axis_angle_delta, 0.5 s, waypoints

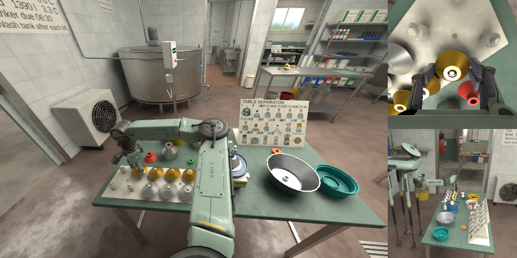R 642 315 34, 0 0 -100, 64 77 0, 74. Base. Camera 244 6 587, 81 5 -58, 6 -100 0

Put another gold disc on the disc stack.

position: 0.3 -4.4 9.3; gripper: 6.8
base: 0.0 0.0 0.0
